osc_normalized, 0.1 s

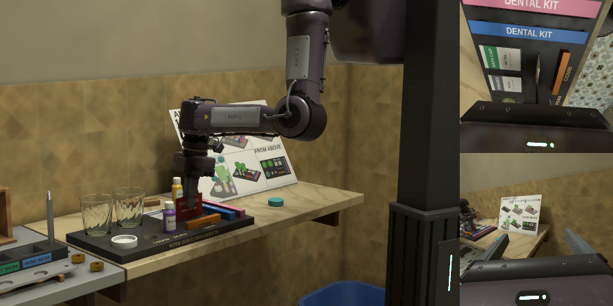R 358 -406 1039, 70 71 -7, 71 -70 -3, 110. L 317 396 869, -5 17 -98, -95 -31 -1, 1. Base. Camera -1122 1030 1290, 87 -45 -18, -46 -89 0

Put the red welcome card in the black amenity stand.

[0.000, 0.000, 0.000, 0.000, 0.000, 0.000, -1.00, 0.000, 0.000, 0.000, 0.000, 0.000, 0.000, 1.00, 0.000, 0.000, 0.000]
